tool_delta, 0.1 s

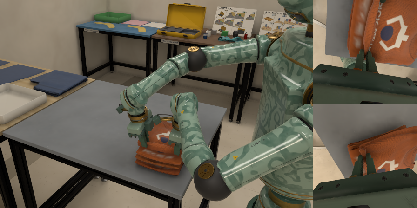R -25 600 858, 19 97 17, 36 -23 90, 10. L 93 601 816, -3 98 20, 36 -17 92, 8. Base. Camera 686, 1 45 89, 100 -3 0

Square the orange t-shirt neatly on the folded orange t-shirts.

R500500499501500500499 L500501500500500500499 B500500500
